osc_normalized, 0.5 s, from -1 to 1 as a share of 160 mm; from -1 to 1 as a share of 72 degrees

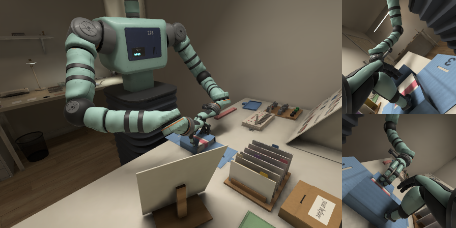R 412 -14 65, 2 34 -94, 6 94 35, 61, tips 13 2 104, 18 76 106, 3 76 106. L 360 31 52, 2 -49 -87, -3 87 -50, 51, tips 13 -7 101, 17 -70 105, 3 -71 105. Base. Camera 748 -455 422, -69 60 -41, 68 73 -6

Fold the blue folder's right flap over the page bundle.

[0.004, 0.173, -0.113, -0.208, 0.014, 0.000, -0.63, -0.004, -0.021, -0.002, 0.000, 0.010, 0.000, 0.000, 0.023, 0.000, 0.000, 0.000, 0.000, 0.000, 0.000, 0.000, -0.55, 0.000, 0.000, 0.000, 0.000, 0.000, 0.000, 0.000, 0.000, 0.000, 0.000, 0.000, 0.000]
